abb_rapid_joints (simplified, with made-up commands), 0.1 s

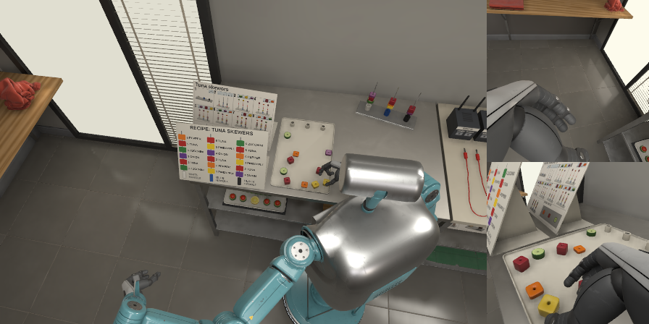R joints -11 19 -7 137 33 -66 38, 357 -118 70, 3 65 -76, 100 -5 0, 28, tips 15 17 124, 15 76 125, 6 44 74. L joints 110 115 -68 70 102 -96 36, 218 684 340, 37 -64 -67, -52 -74 42, 36, tips 15 -21 125, 21 -72 126, 4 -72 125. Torso joints 353. Base. Camera -176 470 1433, 49 -19 -85, -45 -89 -6
T_ROB_R: MoveAbsJ [-11.2,18.9,-7.2,136.9,32.6,-66.0,37.7], v10, fine, tool0;
T_ROB_R: g_MoveTo 27.9;
T_ROB_R: Set_thumb [15.3,17.1,124.4];
T_ROB_R: Set_index [15.2,76.3,125.1];
T_ROB_R: Set_middle [6.4,43.7,74.1];
T_ROB_L: MoveAbsJ [109.7,115.5,-68.5,70.4,101.8,-96.3,36.0], v10, fine, tool0;
T_ROB_L: g_MoveTo 36.0;
T_ROB_L: Set_thumb [14.9,-21.4,124.5];
T_ROB_L: Set_index [21.3,-72.4,125.7];
T_ROB_L: Set_middle [3.9,-72.4,125.0];
Set_torso [353.5];
Set_base [0.0,0.0,0.0];

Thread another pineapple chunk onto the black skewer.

T_ROB_R: MoveAbsJ [-8.4,16.5,-11.1,133.2,29.6,-65.6,37.1], v200, fine, tool0;
T_ROB_R: g_MoveTo 27.6;
T_ROB_R: Set_thumb [15.4,16.9,124.4];
T_ROB_R: Set_index [15.2,76.4,125.1];
T_ROB_R: Set_middle [6.4,43.5,73.7];
T_ROB_L: Set_thumb [14.9,-21.5,124.5];
T_ROB_L: Set_index [21.2,-72.6,125.7];
T_ROB_L: Set_middle [4.6,-72.9,125.4];
